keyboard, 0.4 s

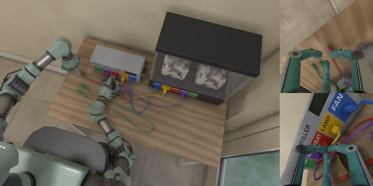R -120 1060 512, 34 18 92, -6 98 -17, 1, tips 0 -7 132, 8 6 134, -7 6 133. L -348 1043 557, 0 100 0, 35 0 94, 24, tips 0 20 133, 17 -10 133, -17 -9 132. Base. Camera 1101, 3 93 37, 100 -4 0

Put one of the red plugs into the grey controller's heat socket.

R> r1 w1 z7 L> x1
